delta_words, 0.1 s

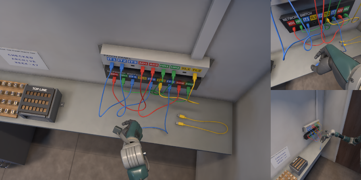R -58 1064 268, -57 76 30, 65 20 73, 14, tips 15 26 125, 15 67 125, 6 43 74, -10 40 66, -21 39 59. Base. Camera 2076, 0 93 38, 100 0 0

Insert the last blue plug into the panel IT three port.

R right 8 down 9 away 3 ccw 10 tipright 1 close 1t500500500i500500500m500500499r500500500l501500500 B500500500
